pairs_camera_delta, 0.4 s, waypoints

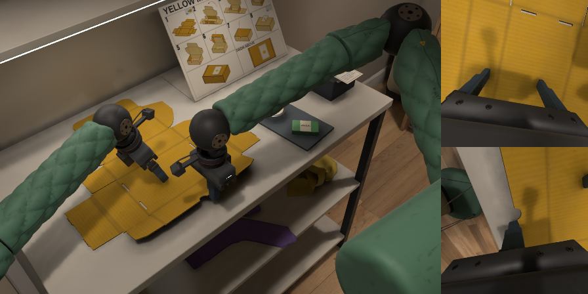R -15 114 1049, 3 72 69, -66 -50 56, 0. L -183 51 1144, 30 51 81, 65 51 -56, 99. Camera 841, -3 -72 -69

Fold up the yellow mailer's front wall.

R: position x=-24 y=-44 z=-5 rotation rx=+0.6 ry=-0.2 rz=+0.2 | L: position x=+2 y=+10 z=+10 rotation rx=-0.3 ry=+0.0 rz=+0.1 grip=-1
